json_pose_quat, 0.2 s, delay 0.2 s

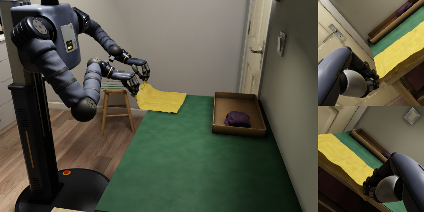R 393 57 878, 43 5 -90, 90 8 44, 0, tips 14 37 126, 21 48 125, 4 49 126, -13 47 122, -28 48 109. L 408 263 877, 43 -10 -90, -88 18 -44, 0, tips 16 -38 125, 22 -50 126, 4 -48 126, -13 -47 122, -27 -49 109. Base. Camera 664 -1241 1360, -11 91 -39, 99 12 1
{"right": {"position": [0.393, 0.057, 0.878], "rotation": [0.147, 0.655, 0.722, 0.169], "gripper": 0.000, "thumb": [0.014, 0.037, 0.126], "index": [0.021, 0.048, 0.125], "middle": [0.004, 0.049, 0.126], "ring": [-0.013, 0.047, 0.122], "little": [-0.028, 0.048, 0.109]}, "left": {"position": [0.408, 0.263, 0.877], "rotation": [0.139, -0.616, 0.754, -0.180], "gripper": 0.000, "thumb": [0.016, -0.038, 0.125], "index": [0.022, -0.050, 0.126], "middle": [0.004, -0.048, 0.126], "ring": [-0.013, -0.047, 0.122], "little": [-0.027, -0.049, 0.109]}, "base": [0.000, 0.000, 0.000]}

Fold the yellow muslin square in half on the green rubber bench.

{"right": {"position": [0.417, 0.052, 0.890], "rotation": [0.063, 0.685, 0.720, 0.088], "thumb": [0.015, 0.052, 0.121], "index": [0.021, 0.042, 0.123], "middle": [0.005, 0.044, 0.124], "ring": [-0.013, 0.048, 0.122]}, "left": {"position": [0.444, 0.258, 0.889], "rotation": [0.060, -0.635, 0.765, -0.090], "thumb": [0.016, -0.050, 0.121], "index": [0.021, -0.042, 0.123], "middle": [0.005, -0.044, 0.124]}, "base": [0.000, 0.000, 0.001]}
